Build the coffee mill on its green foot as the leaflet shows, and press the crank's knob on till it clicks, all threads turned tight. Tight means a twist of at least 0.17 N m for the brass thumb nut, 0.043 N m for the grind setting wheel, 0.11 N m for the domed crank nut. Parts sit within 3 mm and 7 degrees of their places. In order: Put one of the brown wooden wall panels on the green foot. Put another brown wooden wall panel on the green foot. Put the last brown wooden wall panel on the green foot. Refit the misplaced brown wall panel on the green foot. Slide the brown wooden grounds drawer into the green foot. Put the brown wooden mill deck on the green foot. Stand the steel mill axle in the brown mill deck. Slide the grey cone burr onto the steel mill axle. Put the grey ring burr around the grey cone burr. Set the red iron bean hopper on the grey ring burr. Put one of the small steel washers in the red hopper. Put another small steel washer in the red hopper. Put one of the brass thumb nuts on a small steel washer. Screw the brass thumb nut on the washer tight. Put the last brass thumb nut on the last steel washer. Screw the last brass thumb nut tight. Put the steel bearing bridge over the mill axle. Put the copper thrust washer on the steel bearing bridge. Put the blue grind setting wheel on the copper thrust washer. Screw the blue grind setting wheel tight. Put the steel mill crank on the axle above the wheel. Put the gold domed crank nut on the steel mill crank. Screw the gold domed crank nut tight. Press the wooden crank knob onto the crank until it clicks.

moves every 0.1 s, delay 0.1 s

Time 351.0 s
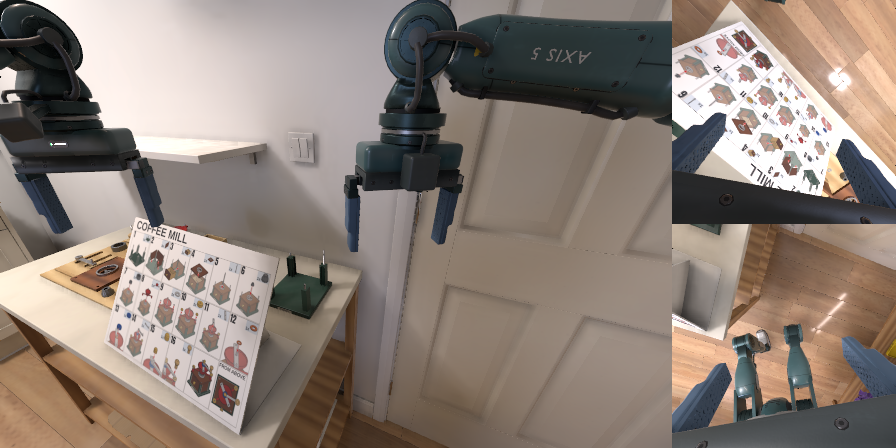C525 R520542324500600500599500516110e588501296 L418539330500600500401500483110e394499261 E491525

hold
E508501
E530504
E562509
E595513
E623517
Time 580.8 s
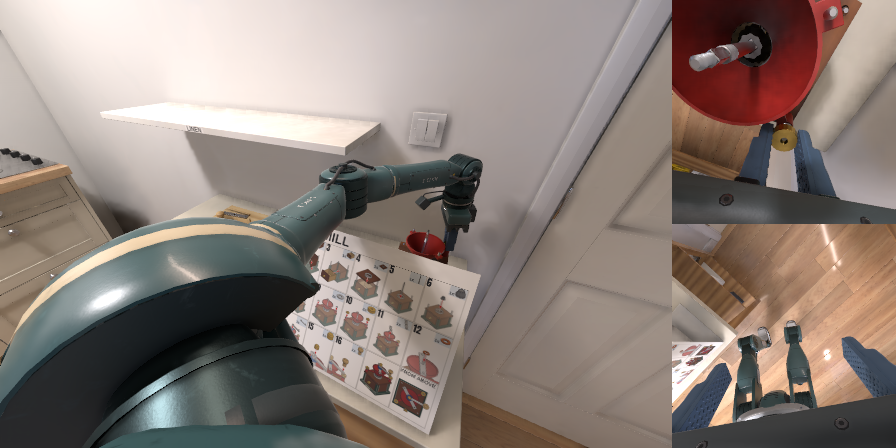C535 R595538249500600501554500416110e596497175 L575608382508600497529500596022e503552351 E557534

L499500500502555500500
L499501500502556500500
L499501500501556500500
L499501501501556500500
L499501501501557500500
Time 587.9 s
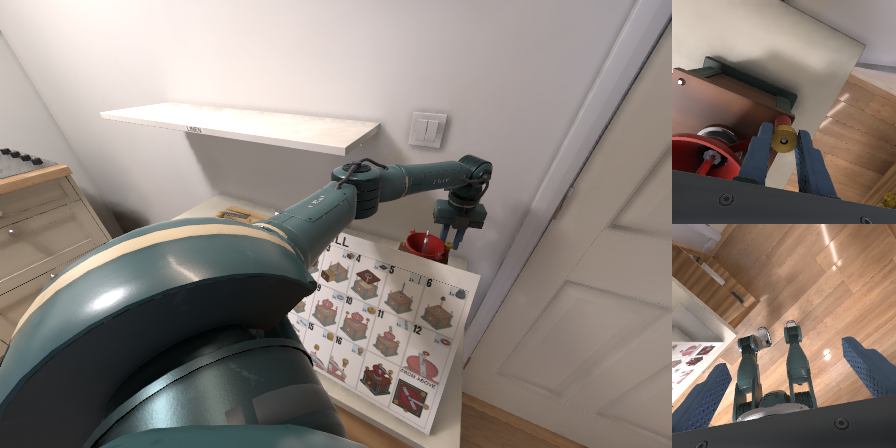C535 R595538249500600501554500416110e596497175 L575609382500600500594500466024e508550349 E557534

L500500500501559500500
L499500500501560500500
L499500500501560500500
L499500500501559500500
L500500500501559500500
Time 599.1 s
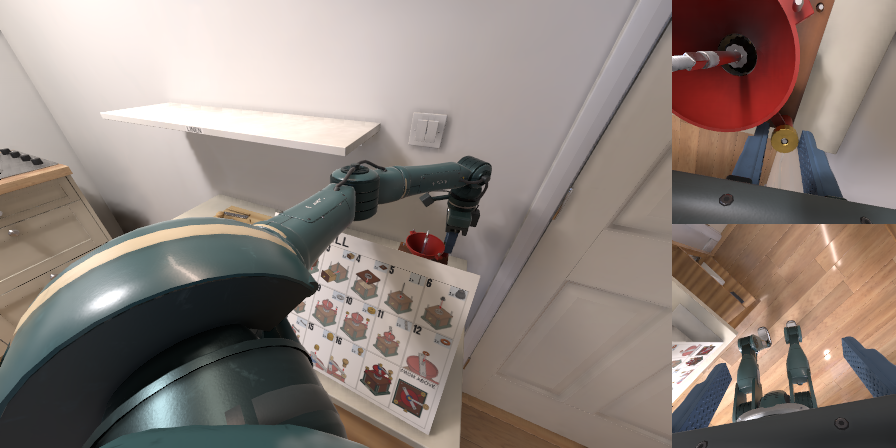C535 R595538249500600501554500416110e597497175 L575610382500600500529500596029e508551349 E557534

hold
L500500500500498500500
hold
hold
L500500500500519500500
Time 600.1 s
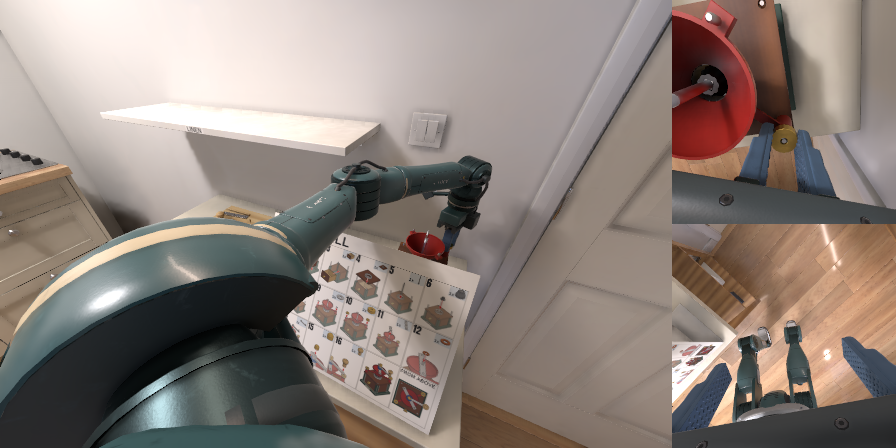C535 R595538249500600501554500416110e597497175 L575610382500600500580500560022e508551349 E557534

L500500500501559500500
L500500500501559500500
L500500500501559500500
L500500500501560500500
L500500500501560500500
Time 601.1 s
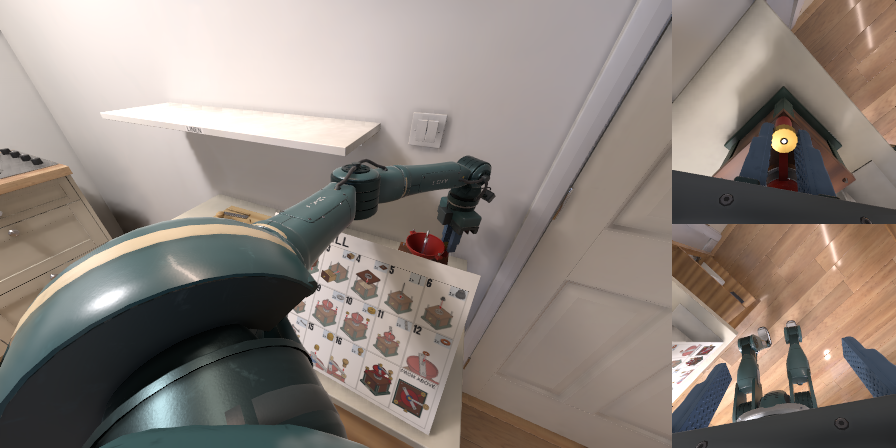C535 R595538249500600500554500416110e597497174 L575610382500600500502500400022e508551349 E557534

L500500500501559500500
L500500500501559500500
L500500500501559499500
L500500499501560499500
L500500499501560499500
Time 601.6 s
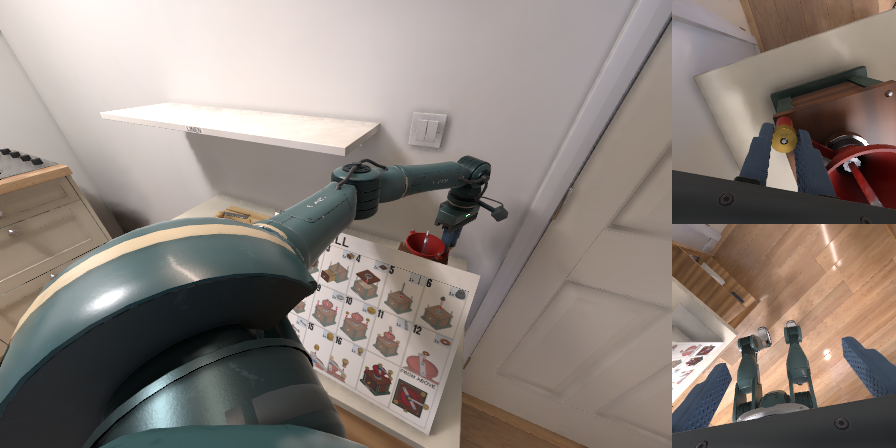C535 R595538249500600500554500416110e596497174 L575610382500600499412500452022e508551349 E557534

L500500499501559500500
L500500499501559500500
L500500499501559500500
L500500499501554500500
L500500499501545500510
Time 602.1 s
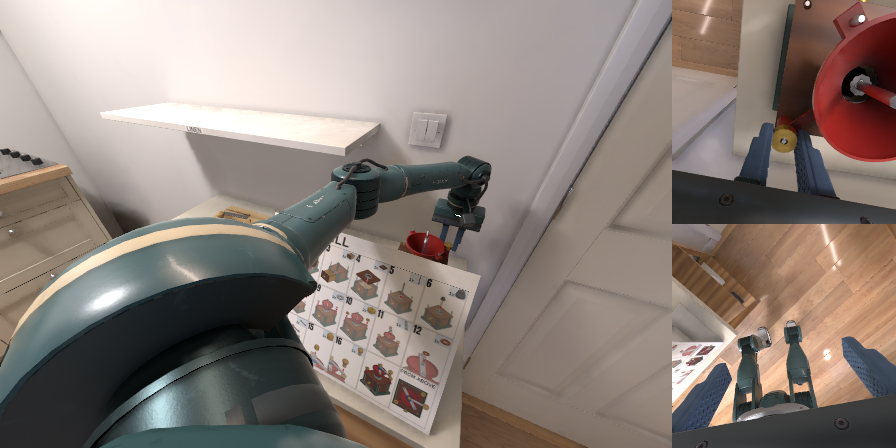C535 R595538249500600500554500416110e596497174 L575610382500600500417500556022e508551349 E557534

L500500499500527500507
L500500500500510500500
L500500500500502500500
hold
hold
L499500500500481501500
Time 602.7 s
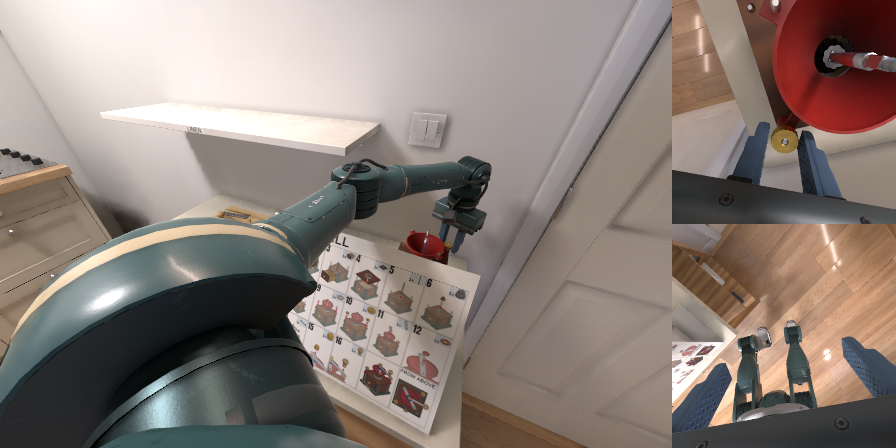C535 R595538249500600501554500416110e597497175 L575610382500600500440500580029e508551349 E557534

L499500500500461501500
L500500500500449500500
L500500500500444500500
L500500500500441500500
L501500500499441500500
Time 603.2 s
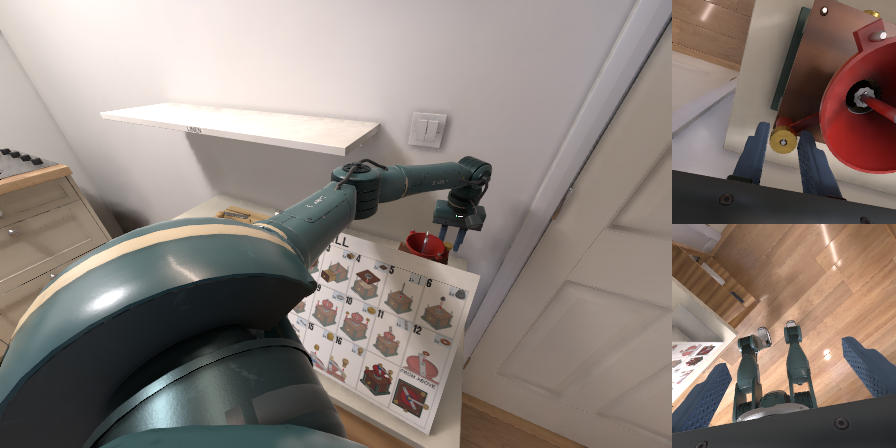C535 R595538249500600501554500416110e597497175 L575610382499600500403499524029e508551349 E557534

L500500500499441499500
L500500500499441500500
L500500501500441500500e499498500
L500500500500441500500
L500500500499440500500
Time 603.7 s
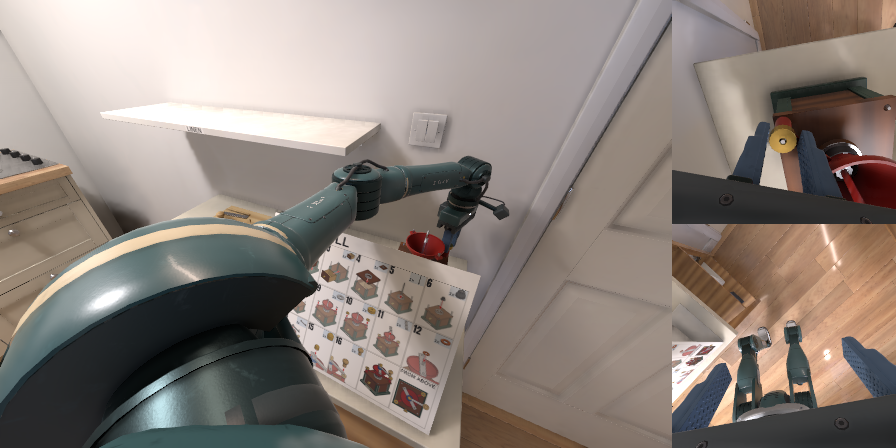C535 R595538249500600500554500416110e597497174 L575610382500600500434499425029e508551349 E557534

L500500500499440499500
L500500500499441500500
L500500500499441500500
L501500499499441500500
L500500500500441500500
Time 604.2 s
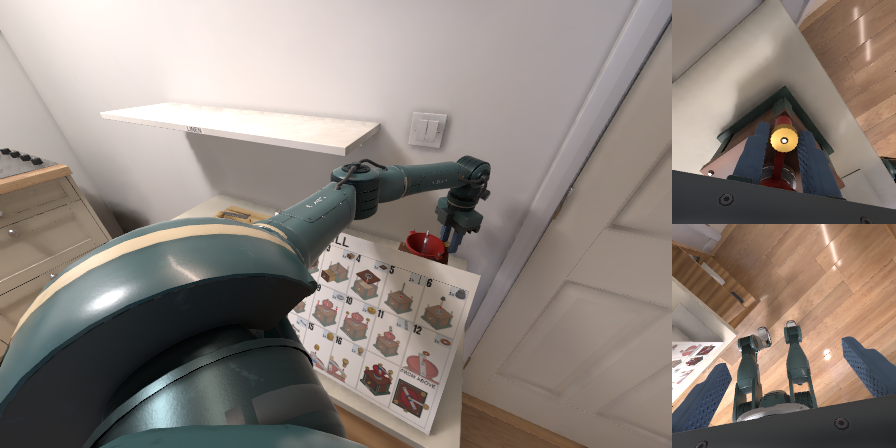C535 R595538249500600501554500416110e597497175 L575610382500600499537499407029e508551349 E557534

L500500500500441500500
L500500500499441500500
L500500500499440500500
L500500500499440500500
L500500500499441500500
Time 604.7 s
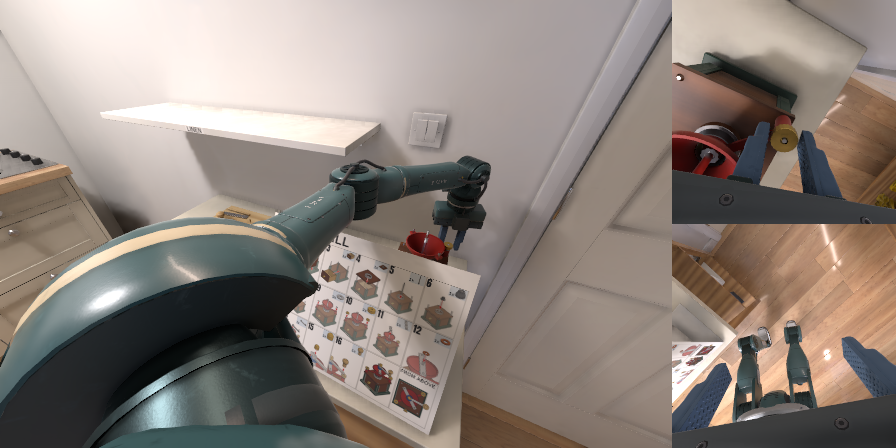C535 R595538249500600501554500416110e596497175 L575610382501600500600499491029e507551349 E557534

L500500500499441500500
L500500500500441500500
L500500500500442500500
L499500500499446500500e499498500
L500501500499454500471
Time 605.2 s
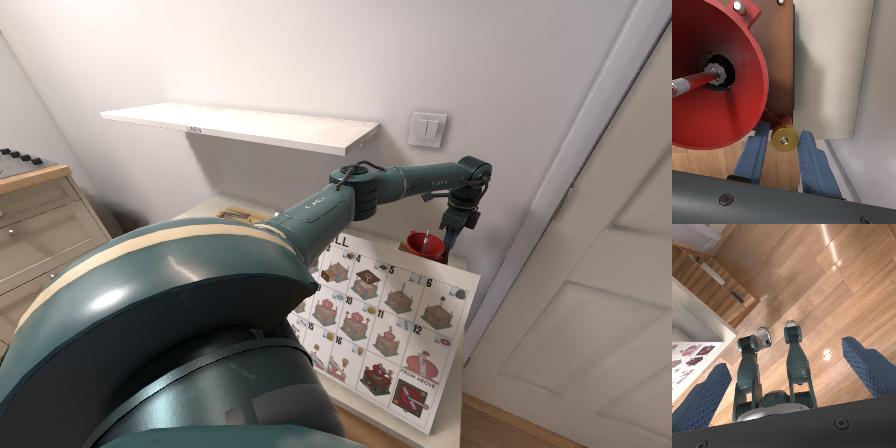C535 R595538249500600501554500416110e596497175 L575610382500600501554499584029e507552349 E557534

L500500501500473500500
L500500500500490500500
hold
hold
hold
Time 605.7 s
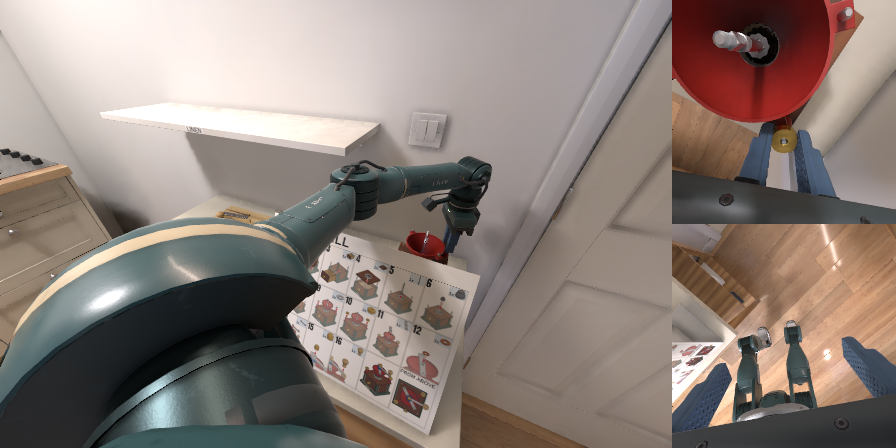C535 R595539249500600500554500416110e596497174 L575610382500600501513499599022e507551349 E557534

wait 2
L500500500500519500500
L500500500500539500500
L500500500500551501500
L500500500500556501500
L500500500501559500500
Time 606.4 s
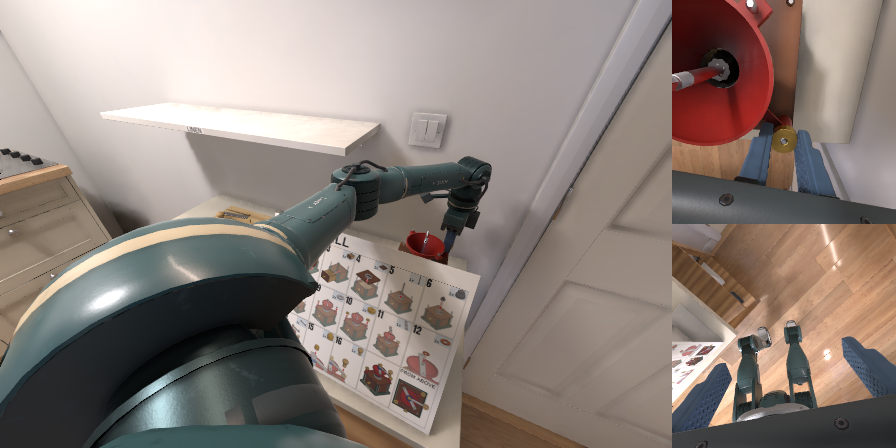C535 R595539249500600501554500416110e597497174 L575610382500600500565500576022e508551349 E557534

L500500500501559500500
L500500500501559500500
L500500500501559500500
L500500500501559500500
L500500500501560500500
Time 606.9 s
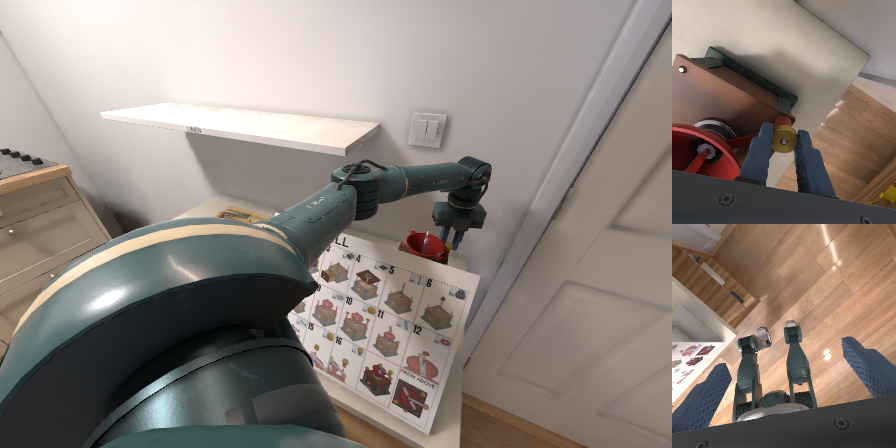C535 R595539249500600500554500416110e597497174 L575610382500600500597500477022e508551349 E557534

L500500500501560500500
L499500500501559500500
L499500500501559500500
L499500500501559500500
L500500500501559500500
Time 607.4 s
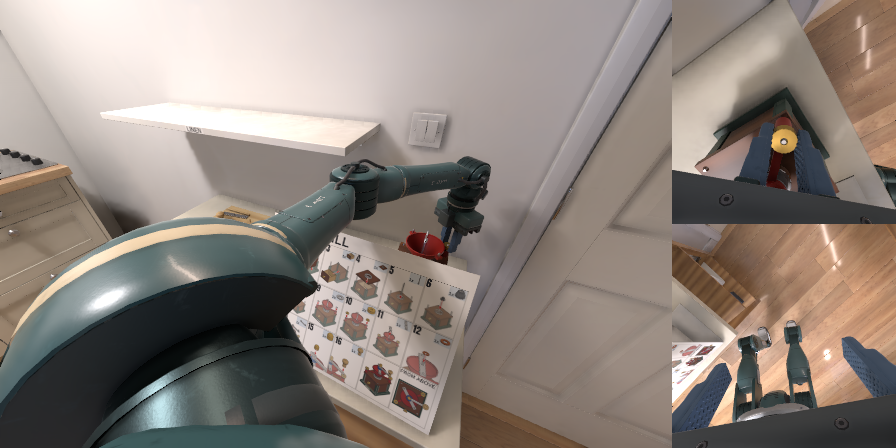C535 R595539249500600500554500416110e596497174 L575610382501600500524500403022e507551349 E557534

L499500500501559501500
L499500500501554501500
L499500500501546500500
L499500500501527500500
L500500500501510500500
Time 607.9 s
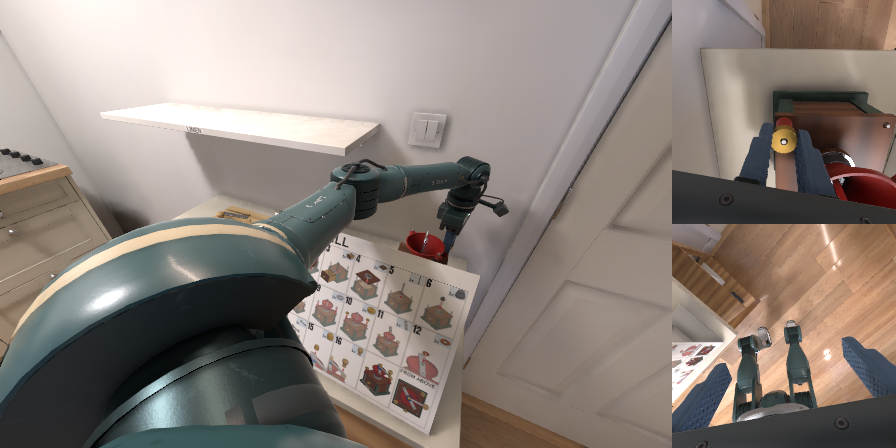C535 R595539249500600500554500416110e596497174 L575610382501600500435500424022e507551349 E557534

hold
hold
L500500500501512501500
L500500500501525502500
L500500500501534502500
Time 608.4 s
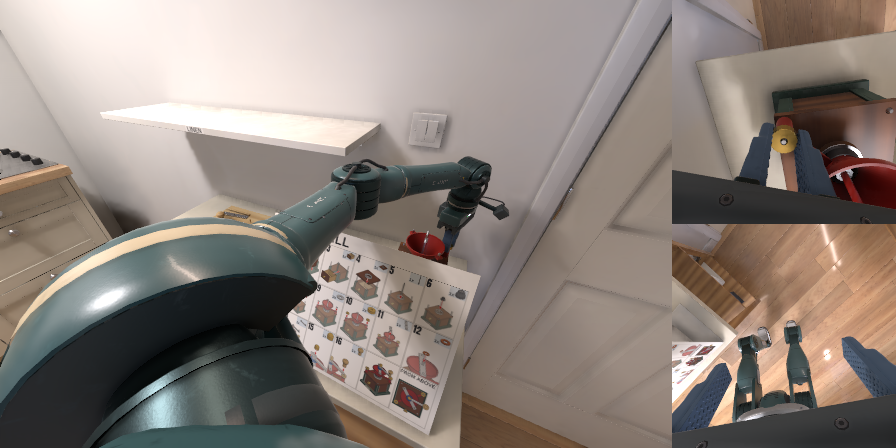C535 R595539249500600500554500416110e597497174 L575610382500600500425500434022e508551349 E557534

L500500500501537501500
L500500500501535500500
L500500500500531500500
L500500500500520500500
hold
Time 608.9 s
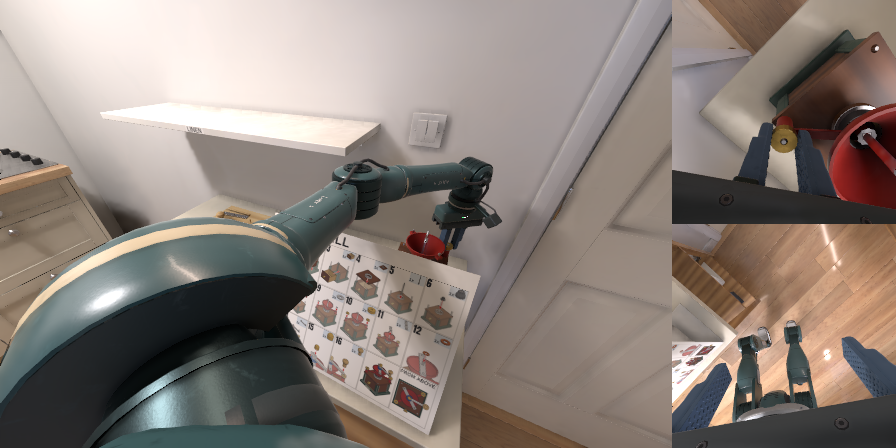C535 R595539249500600501554500416110e597497175 L575610382499600501401499487024e508551349 E557534

hold
L500500500500501500510
L500500500500501500506
hold
hold
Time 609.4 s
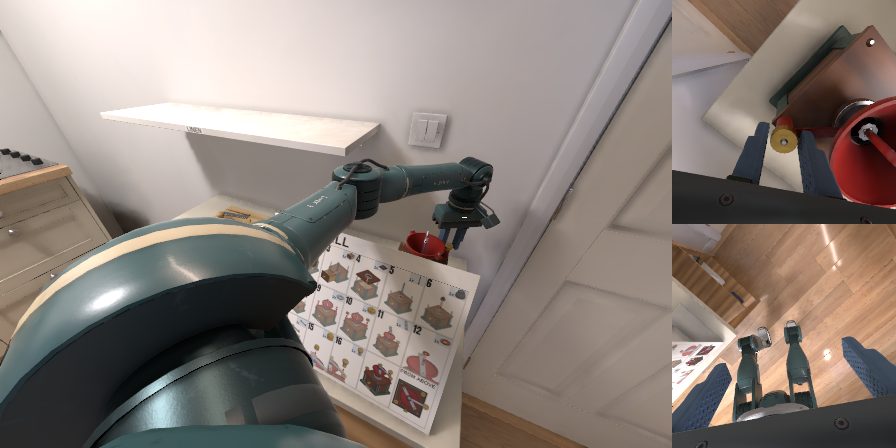C535 R595539249500600501554500416110e597497175 L575610382499600501401499490029e508551349 E557534

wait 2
L500489500
L500478500
L500472500
L499470498501499500500
L496463494502495500500
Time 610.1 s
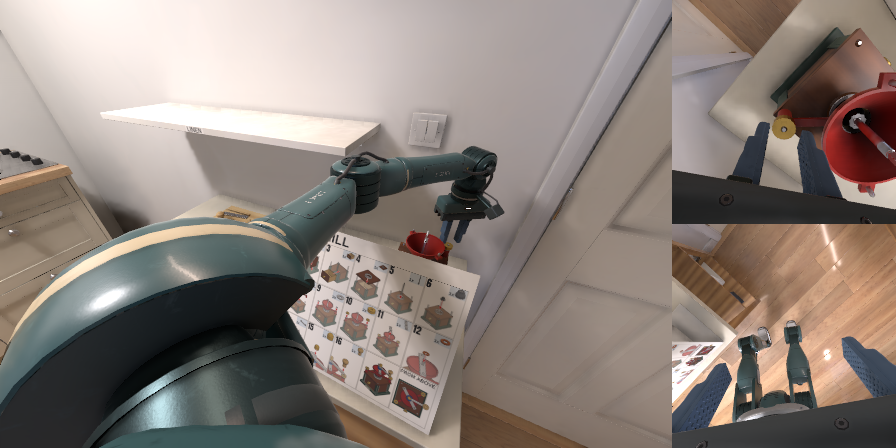C535 R595539249500600501554500416110e597497175 L575602382499600501400499490029e508547349 E557534

L491456488504490501506
L483454482506483500500
L476457477507478498500
L468464476505475495500e458486512
L462470476502474491500e450491511
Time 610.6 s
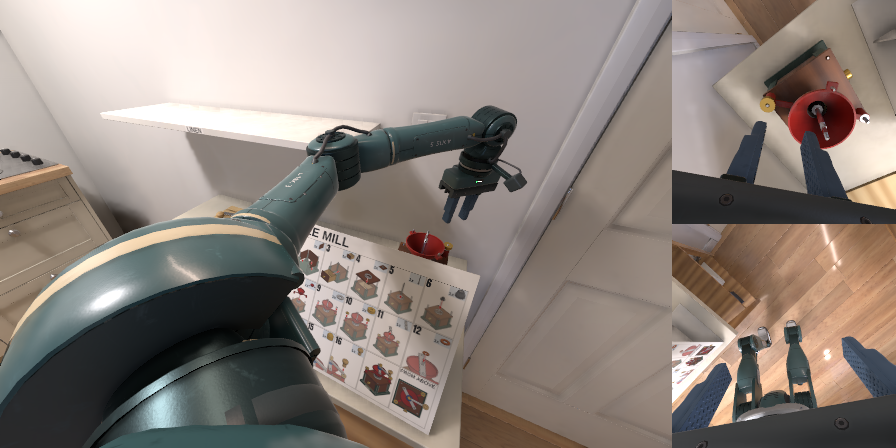C535 R595539249500600500554500416110e596497175 L568580375499599511406502467035e497538354 E557534

L456477478499474488500e442498509
L452483481496474486500e437504505
L449487484494475485500e433506499
L448490486492476485500e432509493
L448493488490477486500
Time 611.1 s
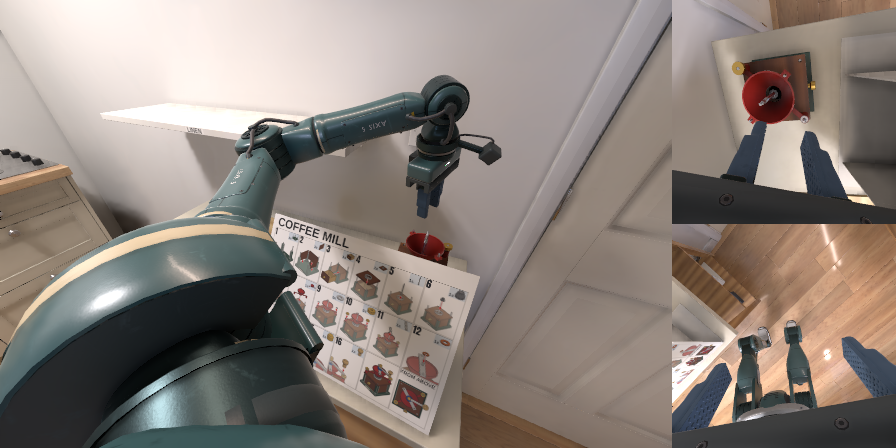C535 R595539249500600501554500416110e597498174 L545568364515598513434520428035e465537357 E557534

L447494490489477487500
L445496492489477489500
L445496493488477490500e438513466
L445497495488477492500e445516462
L444498498488476494500e453518460
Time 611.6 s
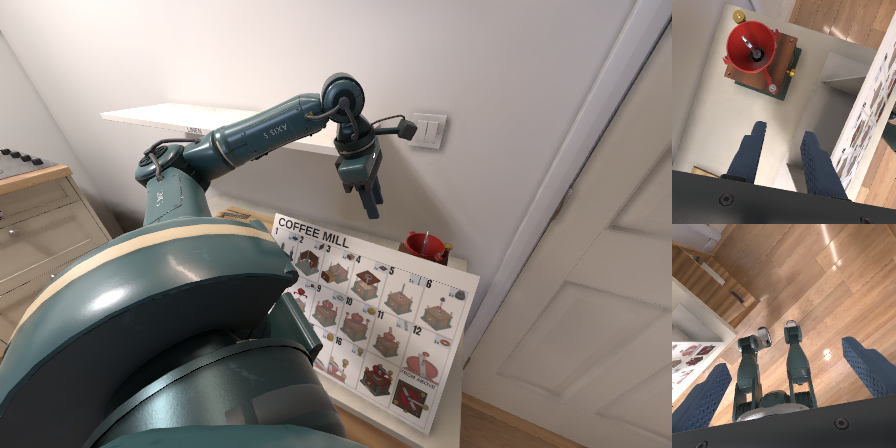C535 R595539249500600501554500416110e597498174 L516565359534594506475516404035e429543344 E557534

L444498500488476496500
L443500501489476498500
L443502503490475501500
L443504506490474503500e478508465
L443507508490473505500e481501467
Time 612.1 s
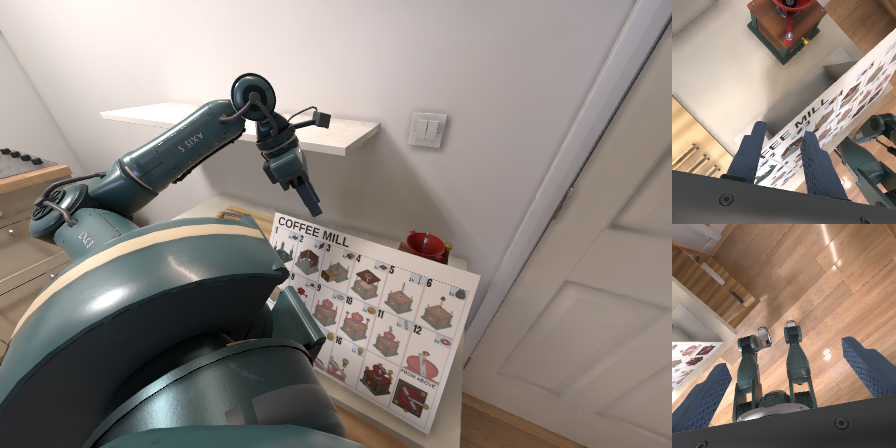C535 R595538249500600501554500416110e597497175 L486565358538592505521496402035e408550322 E557534

L444512510491473506500e483492467
L446517513493472508500
L449523515494472510500
L456532518494474511500
L463540521495476511500
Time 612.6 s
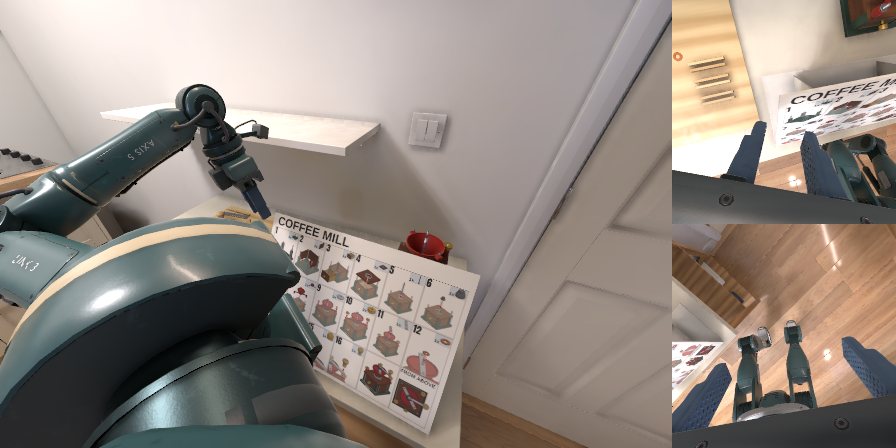C535 R595538249500600501554500416110e597497175 L456572364524597507567488427035e400548306 E557534

L472545523496479511500e502496504
L479547525497483511500e505498513
L487549527498487509500e509499521
L493549529498491508500e512499526
L499547531498494505500e515500531
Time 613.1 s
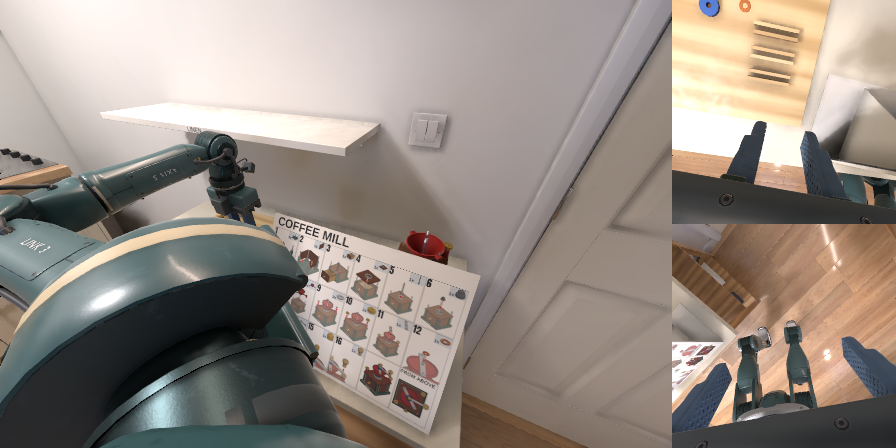C535 R595538249500600501554500416110e597497174 L442596376503600504590499456035e401545310 E557534

L503546533498497503500e519502534
L507542537498499501500e524505537
L512537541499501499500e530506541
L518530545499503498500
L522522548499503498500
